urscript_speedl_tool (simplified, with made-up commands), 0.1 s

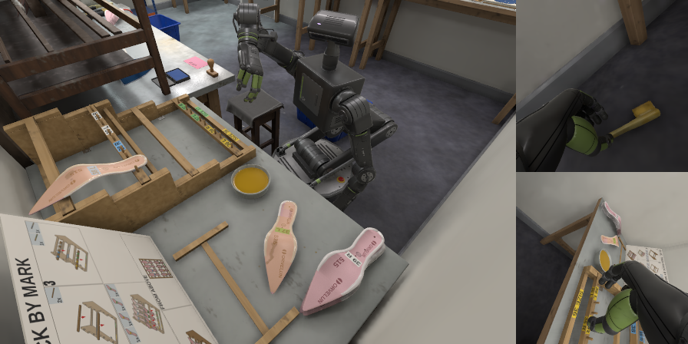R -48 439 737, -39 90 -20, 45 0 -89, 59, tips 13 10 125, 21 84 126, 4 85 126, -10 40 66, -21 39 60. L 371 1331 594, -11 98 -14, -37 9 92, 25, tips 15 -27 125, 21 -67 125, 4 -66 126, -13 -67 122, -28 -70 110. Base. Camera 1387, -1 75 67, 100 1 0

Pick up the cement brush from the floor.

right: speedl(in_tool([0.000, 0.000, 0.000, 0.00, 0.00, 0.00]), a=5)
right: rq_move(99)
right: set_thumb([0.000, 0.000, 0.000])
right: set_index([0.000, 0.000, 0.000])
right: set_middle([0.000, 0.000, 0.000])
right: set_ring([0.000, 0.000, 0.000])
right: set_little([0.000, 0.000, 0.000])
left: speedl(in_tool([0.000, 0.000, 0.000, 0.00, 0.00, 0.00]), a=5)
left: rq_move(189)
left: set_thumb([0.000, 0.000, 0.000])
left: set_index([0.000, 0.000, 0.000])
left: set_middle([0.000, 0.000, 0.000])
left: set_ring([0.000, 0.000, 0.000])
left: set_little([0.000, 0.000, 0.000])
set_base([0.000, 0.000, 0.00])
